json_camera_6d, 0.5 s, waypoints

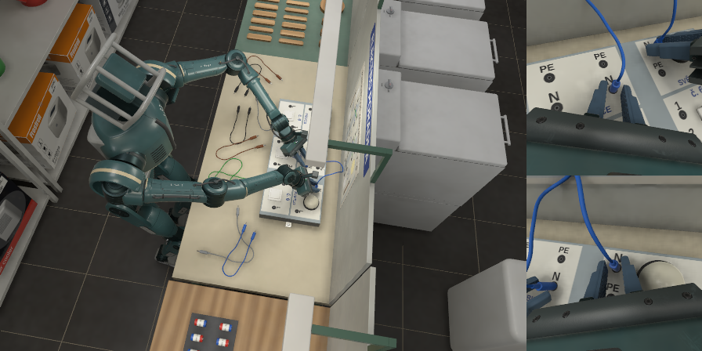R 216 47 1690, 63 24 74, 20 87 -45, 23. L 179 -60 1743, 53 74 41, -64 67 -38, 23. Base. Camera 1572, 3 -47 -88
{"right": {"position": [0.216, 0.047, 1.690], "rotation": [0.750, -0.431, -0.502, 0.196, 0.869, -0.454], "gripper": 0.023}, "left": {"position": [0.179, -0.060, 1.743], "rotation": [0.557, 0.059, -0.828, -0.638, 0.669, -0.381], "gripper": 0.023}, "base": [0.000, 0.000, 0.000]}

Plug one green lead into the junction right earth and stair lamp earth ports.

{"right": {"position": [0.106, -0.003, 1.542], "rotation": [0.866, -0.365, -0.342, 0.188, 0.871, -0.454], "gripper": 0.023}, "left": {"position": [0.086, -0.198, 1.650], "rotation": [0.650, 0.212, -0.730, -0.638, 0.674, -0.372], "gripper": 0.023}, "base": [-0.002, 0.000, 0.000]}
